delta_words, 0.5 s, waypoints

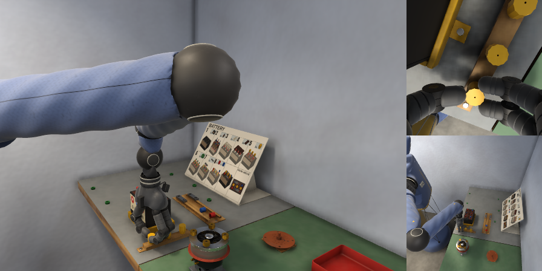R -155 528 850, -1 100 -1, 82 0 -57, 14, tips 0 -21 159, 15 14 161, -15 16 160. Base. Camera 558, 0 23 97, 100 -1 0

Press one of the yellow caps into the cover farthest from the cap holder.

R up 5 close 14t500506497i500496497m500494498 B500500500
